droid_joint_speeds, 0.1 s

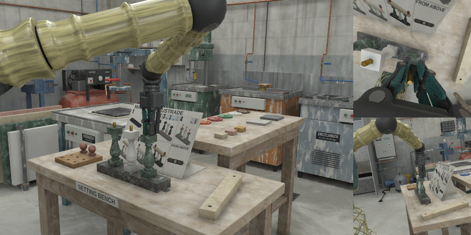R joints 114 43 56 108 -77 -69 63, 711 -188 986, -2 0 -100, -10 -100 0, 19. Torso joints 692. Base. Camera -280 -959 1271, 82 54 -19, 55 -83 1

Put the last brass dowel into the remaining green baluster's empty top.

[0.08, 0.02, 0.01, 0.02, 0.06, -0.05, -0.01, 0.77, 0.002, 0.000, 0.000, 0.00]
